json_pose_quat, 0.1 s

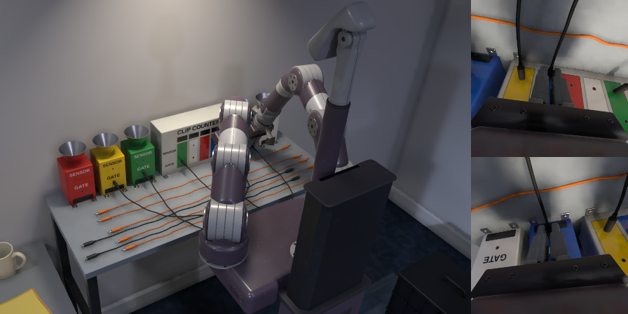R 569 -266 855, 41 1 -91, 0 100 1, 11. L 569 -119 855, 41 0 -91, 0 100 0, 10. Base. Camera -716 739 1907, 67 -48 -57, -55 -83 7
{"right": {"position": [0.569, -0.266, 0.855], "rotation": [0.208, 0.002, 0.978, 0.004], "gripper": 0.011}, "left": {"position": [0.569, -0.119, 0.855], "rotation": [0.208, -0.002, 0.978, 0.002], "gripper": 0.010}, "base": [0.000, 0.000, 0.000]}

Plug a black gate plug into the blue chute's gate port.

{"right": {"position": [0.578, -0.266, 0.855], "rotation": [0.211, 0.002, 0.977, 0.003], "gripper": 0.000}, "left": {"position": [0.578, -0.120, 0.856], "rotation": [0.212, -0.001, 0.977, 0.000], "gripper": 0.000}}
